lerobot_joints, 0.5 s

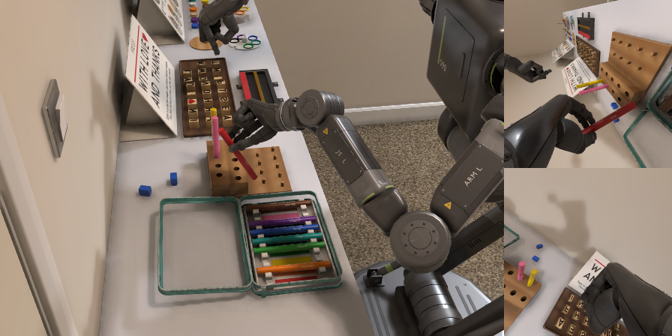R joints 122 50 -118 98 -100 56 -130, 564 -253 252, 0 0 -100, 100 5 0, 0, tips 21 44 80, 18 47 124, 6 44 75, -10 40 67, -22 39 60. L joints 49 29 -51 115 30 -61 -40, 540 41 174, 82 11 -56, -9 99 6, 10, tips 15 -35 124, 24 -59 125, 6 -60 125, -10 -42 56, -22 -42 51. Torso joints 278. Base. Camera 573 1014 851, -6 -79 -61, -100 8 -1
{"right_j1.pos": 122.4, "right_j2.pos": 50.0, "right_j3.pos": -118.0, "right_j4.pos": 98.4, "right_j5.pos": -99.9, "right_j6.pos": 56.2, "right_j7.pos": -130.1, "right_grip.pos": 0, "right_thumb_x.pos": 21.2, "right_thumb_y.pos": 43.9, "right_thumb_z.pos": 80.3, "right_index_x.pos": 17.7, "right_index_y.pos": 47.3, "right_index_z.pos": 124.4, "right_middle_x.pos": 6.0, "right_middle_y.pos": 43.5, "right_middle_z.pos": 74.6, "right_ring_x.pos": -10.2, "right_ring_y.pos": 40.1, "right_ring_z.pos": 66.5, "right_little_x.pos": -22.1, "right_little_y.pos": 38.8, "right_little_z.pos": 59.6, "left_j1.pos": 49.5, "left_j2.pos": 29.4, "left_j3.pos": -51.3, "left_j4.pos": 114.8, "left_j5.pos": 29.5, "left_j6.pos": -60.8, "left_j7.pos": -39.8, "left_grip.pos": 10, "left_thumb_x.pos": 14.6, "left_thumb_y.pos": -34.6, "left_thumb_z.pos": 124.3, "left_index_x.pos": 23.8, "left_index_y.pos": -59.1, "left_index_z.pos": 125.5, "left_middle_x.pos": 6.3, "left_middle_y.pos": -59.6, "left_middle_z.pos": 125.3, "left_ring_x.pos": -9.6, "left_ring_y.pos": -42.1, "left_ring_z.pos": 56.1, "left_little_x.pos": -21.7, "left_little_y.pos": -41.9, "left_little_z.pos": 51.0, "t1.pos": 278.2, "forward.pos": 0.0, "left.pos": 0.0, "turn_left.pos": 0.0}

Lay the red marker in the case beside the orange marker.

{"right_j1.pos": 122.4, "right_j2.pos": 50.1, "right_j3.pos": -118.0, "right_j4.pos": 98.4, "right_j5.pos": -99.9, "right_j6.pos": 56.2, "right_j7.pos": -130.1, "right_grip.pos": 0, "right_thumb_x.pos": 21.4, "right_thumb_y.pos": 44.6, "right_thumb_z.pos": 80.3, "right_index_x.pos": 17.3, "right_index_y.pos": 47.9, "right_index_z.pos": 124.1, "right_middle_x.pos": 6.0, "right_middle_y.pos": 43.5, "right_middle_z.pos": 74.5, "right_ring_x.pos": -10.4, "right_ring_y.pos": 39.9, "right_ring_z.pos": 67.0, "right_little_x.pos": -21.6, "right_little_y.pos": 38.7, "right_little_z.pos": 60.3, "left_j1.pos": 54.8, "left_j2.pos": 40.9, "left_j3.pos": -44.4, "left_j4.pos": 106.0, "left_j5.pos": 68.8, "left_j6.pos": -77.9, "left_j7.pos": -43.8, "left_grip.pos": 0, "left_thumb_x.pos": 15.5, "left_thumb_y.pos": -43.7, "left_thumb_z.pos": 122.1, "left_index_x.pos": 22.9, "left_index_y.pos": -54.0, "left_index_z.pos": 123.8, "left_middle_x.pos": 6.0, "left_middle_y.pos": -55.4, "left_middle_z.pos": 123.8, "left_ring_x.pos": -9.7, "left_ring_y.pos": -42.2, "left_ring_z.pos": 56.0, "left_little_x.pos": -21.4, "left_little_y.pos": -41.9, "left_little_z.pos": 50.9, "t1.pos": 278.2, "forward.pos": 0.1, "left.pos": -0.1, "turn_left.pos": 0.0}
